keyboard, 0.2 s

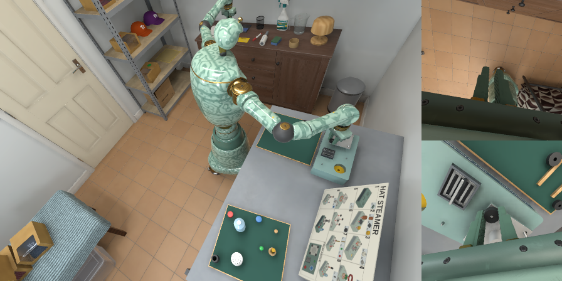R 462 964 577, 0 100 0, -32 0 95, 23. L -1 839 1732, -1 100 0, 85 1 -53, 11. Base. Camera 1072, -16 81 56, 98 19 0

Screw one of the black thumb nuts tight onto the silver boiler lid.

R> s1 e8 x2
